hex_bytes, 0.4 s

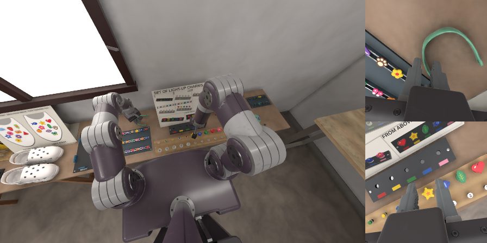R 93 723 390, 4 91 42, 100 0 -9, 30. L -356 836 464, 0 100 0, 68 0 73, 18. Base. Head -13 61. Camera 890, 0 87 48, 100 0 0

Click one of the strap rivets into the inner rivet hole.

800800800800800800AE58837DC7DA7F2801B8BCF9800800800800800
